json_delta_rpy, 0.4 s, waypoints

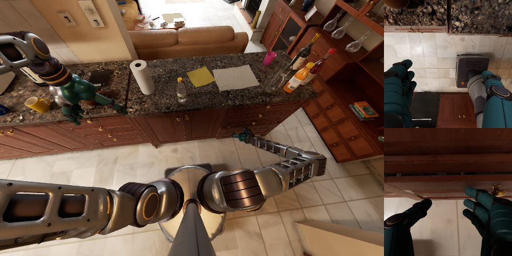R 575 -614 393, 59 0 -80, -1 -100 -1, 96, tips 0 -64 232, 37 61 235, 0 60 234, -37 61 234. L 476 433 1138, 0 0 -100, 0 -100 0, 202, tips 0 120 232, 37 -117 234, 0 -117 234, -37 -117 234. Camera 37 -9 1715, 45 -5 -89, -12 -99 0

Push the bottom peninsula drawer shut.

{"right": {"position": {"x": 22.6, "y": 0.3, "z": -0.3}, "rotation": {"roll": -0.2, "pitch": -1.0, "yaw": 0.5}, "thumb": {"thumb_x": 0.0, "thumb_y": 0.4, "thumb_z": 0.0}, "index": {"index_x": 0.0, "index_y": 0.8, "index_z": -0.3}, "middle": {"middle_x": 0.0, "middle_y": 0.4, "middle_z": 0.0}, "ring": {"ring_x": 0.0, "ring_y": -0.1, "ring_z": 0.1}}, "left": {"position": {"x": -0.1, "y": 0.3, "z": 0.0}, "rotation": {"roll": -0.1, "pitch": 0.0, "yaw": 0.0}}}
